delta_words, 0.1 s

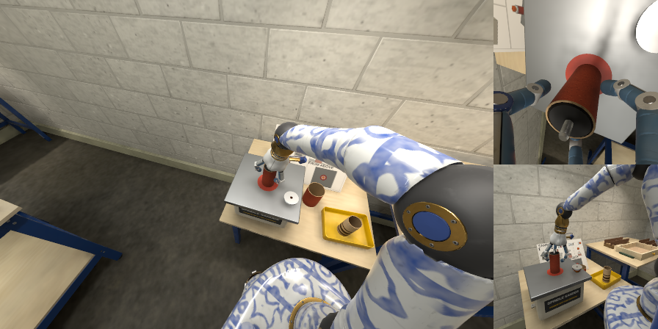R 98 535 405, -5 96 27, -55 20 -81, 72, tips 0 -44 146, 37 22 146, -38 22 147. Base. Camera 809, 0 78 63, 100 0 0

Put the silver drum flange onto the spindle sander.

R up 15 open 1t500500500i500500500m500500500
